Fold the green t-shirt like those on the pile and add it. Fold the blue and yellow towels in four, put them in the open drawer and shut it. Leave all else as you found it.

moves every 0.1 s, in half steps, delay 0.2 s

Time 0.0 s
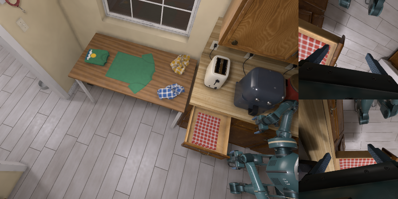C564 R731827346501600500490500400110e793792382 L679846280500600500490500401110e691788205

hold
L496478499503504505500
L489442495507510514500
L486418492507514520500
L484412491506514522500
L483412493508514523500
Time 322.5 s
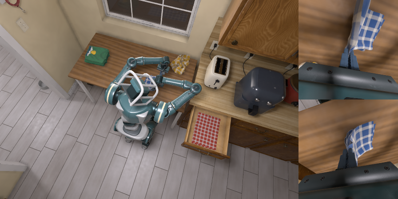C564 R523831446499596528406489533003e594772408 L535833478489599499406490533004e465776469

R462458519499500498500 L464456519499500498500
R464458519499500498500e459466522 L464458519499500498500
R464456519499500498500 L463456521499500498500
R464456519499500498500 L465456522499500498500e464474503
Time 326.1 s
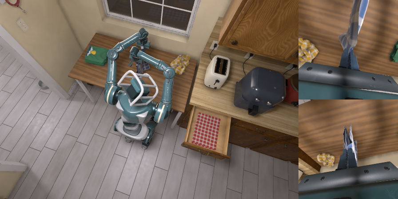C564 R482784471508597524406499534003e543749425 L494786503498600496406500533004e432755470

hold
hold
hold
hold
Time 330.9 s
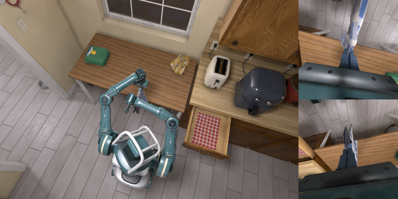C564 R482784374507597525405500530003e546749330 L493786407498600495404500530004e434755371

B501475500
B501473500
B501471500
B501469500
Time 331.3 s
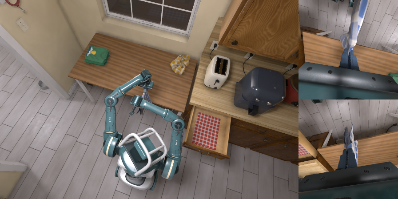C564 R492784371507597525405500530003e556749327 L503786404498600495404500530004e444755368

B502468500
B502466500
B502465500
B501464500
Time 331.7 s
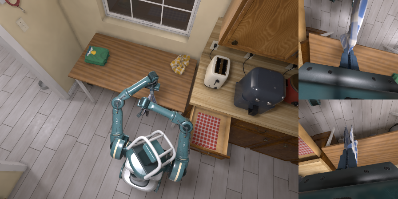C564 R507784367507597525405500530003e570749323 L518786399498600495404500530004e458755364

B501463500
B501462500
B502461500
B502461500
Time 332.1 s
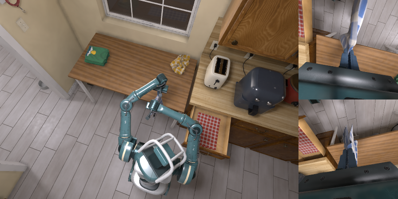C564 R521784363507597525405500530003e585749318 L531786395498600495404500530004e473755359

B502460500
B502460500
B502459501
B501459500
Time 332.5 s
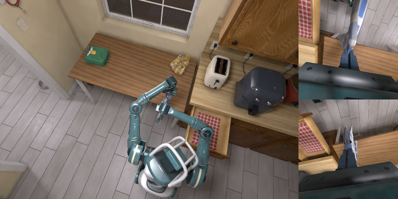C564 R539784357507597525405500530003e602749313 L550786390498600495404500530004e490755355

B501459500
B502460500
B502460500
B502461500
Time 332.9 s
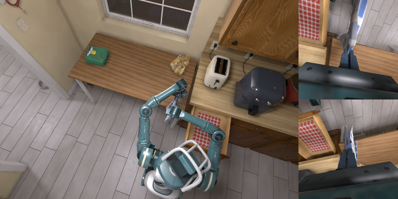C564 R554784353507597525405499530003e619749308 L565786385498600495404500530004e506755349

B501461500
B501461500
B502462500
B502464500
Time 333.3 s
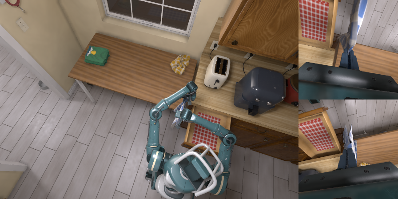C564 R570784348507597525405500530003e635749303 L581786381498600495404500530004e523755345

B502465500
B501466500
B501467500
B501469500
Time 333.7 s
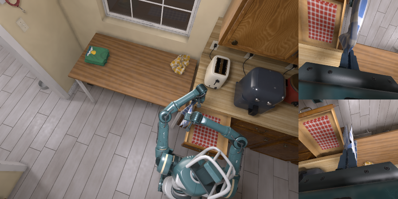C564 R587784343507597525405499530003e650749299 L598786376498600495404500530004e538755340

B501471500
B501472500
B501473500
B501475500
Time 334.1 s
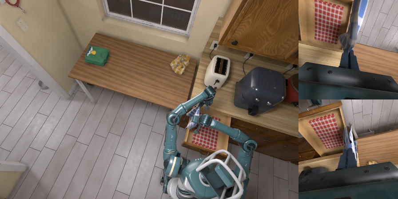C564 R600784340507597525405500530003e662749295 L610786372498600495404500530004e550755337

B501478500
B501480501
B501482501
B501484500
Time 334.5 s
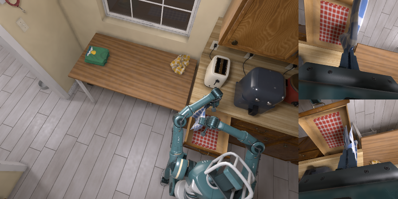C564 R609784337507597525405499530003e672749293 L620786369498600495404500529004e559755334

B501486499
B501488500
B500491500
B500493500
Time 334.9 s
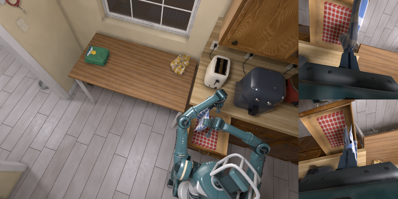C564 R615784335507597525405499530003e678749291 L625786368498600495404500530004e566755332

B500495500
hold
hold
hold
